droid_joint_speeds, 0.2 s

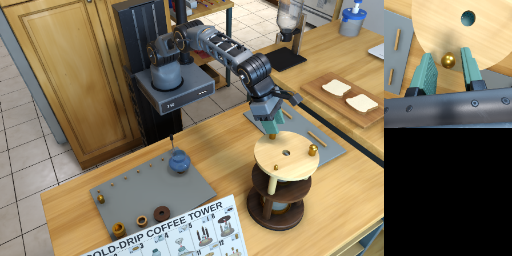R joints -2 49 40 12 68 151, 727 55 1200, 37 20 -91, 47 -88 0, 36. Torso joints 592. Base. Camera 1201 -455 1837, -65 32 -69, 50 86 -7

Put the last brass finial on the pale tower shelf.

[0.18, -0.42, 0.64, 0.11, -0.30, -0.20, 0.55, 0.000, 0.000, 0.000, 0.00]
